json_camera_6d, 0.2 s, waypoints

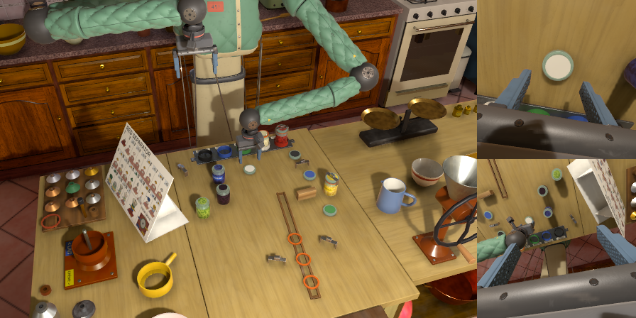R -137 -286 1446, 0 76 65, -98 14 -16, 110. L 48 -1 1904, 0 76 65, -96 19 -21, 71. Base. Camera 1297, 0 -76 -65
{"right": {"position": [-0.137, -0.286, 1.446], "rotation": [0.217, 0.634, -0.742, -0.976, 0.144, -0.163], "gripper": 0.110}, "left": {"position": [0.048, -0.001, 1.904], "rotation": [0.279, 0.625, -0.729, -0.960, 0.185, -0.209], "gripper": 0.071}, "base": [0.000, 0.000, 0.000]}

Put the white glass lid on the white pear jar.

{"right": {"position": [-0.136, -0.286, 1.446], "rotation": [0.218, 0.633, -0.743, -0.976, 0.143, -0.164], "gripper": 0.110}, "left": {"position": [0.046, 0.005, 1.907], "rotation": [0.278, 0.622, -0.732, -0.960, 0.182, -0.211], "gripper": 0.071}, "base": [0.000, 0.000, -0.001]}
